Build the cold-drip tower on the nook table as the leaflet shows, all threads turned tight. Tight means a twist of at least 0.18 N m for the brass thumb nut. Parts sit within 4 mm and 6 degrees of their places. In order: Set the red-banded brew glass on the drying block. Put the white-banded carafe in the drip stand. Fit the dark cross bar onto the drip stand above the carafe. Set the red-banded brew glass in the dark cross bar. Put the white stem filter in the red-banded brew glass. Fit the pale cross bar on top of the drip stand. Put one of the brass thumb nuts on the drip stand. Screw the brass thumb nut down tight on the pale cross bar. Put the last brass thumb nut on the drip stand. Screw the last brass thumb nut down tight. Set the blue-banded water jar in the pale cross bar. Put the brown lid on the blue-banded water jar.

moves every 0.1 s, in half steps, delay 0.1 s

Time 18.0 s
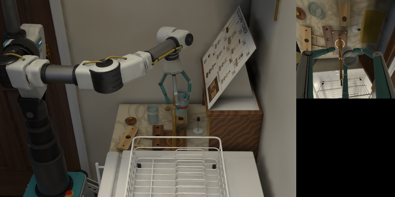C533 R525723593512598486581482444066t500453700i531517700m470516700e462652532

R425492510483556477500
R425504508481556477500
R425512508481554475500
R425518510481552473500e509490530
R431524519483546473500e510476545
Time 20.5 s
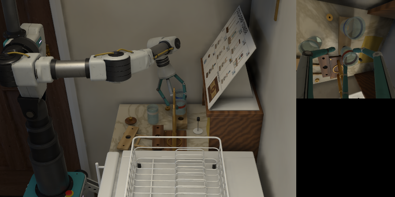C533 R527749628527595484582468452065t500453700i531517700m470516700e467661562

hold
hold
R498496502500500498500
hold
hold
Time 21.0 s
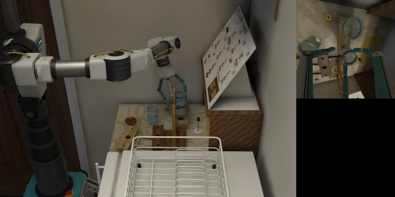C533 R527749628528594483581467452065t500453700i531517700m470516700e467661562

hold
R500510500498500502500
R502524500
R502534500
R500538500500500502500
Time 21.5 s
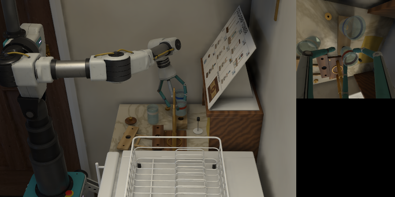C533 R528751628528595483581468452065t500453700i531517700m470516700e467661563

R500534500
R498532502
R498522502
hold
hold
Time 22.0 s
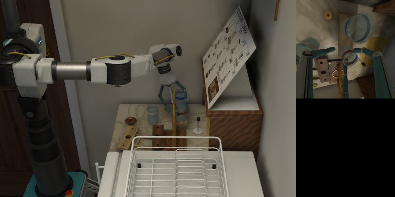C533 R528758628527595483582468452065t500453700i531517700m470516700e467666564

hold
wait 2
Ri510506500m490506500
Ri512507501m488507501
Ri513507501m488507501
Ri510505500m490505500
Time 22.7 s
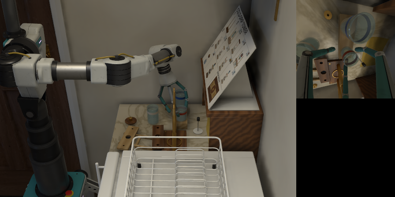C533 R528758627527595483582468452080t500453700i540523701m461522701e467666564

Ri502502499m497502499
Ri499500499m500500499
Ri497499499
hold
Rm501500500
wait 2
R494478506t500499500i499500500
R486458509
R475432515504508496500
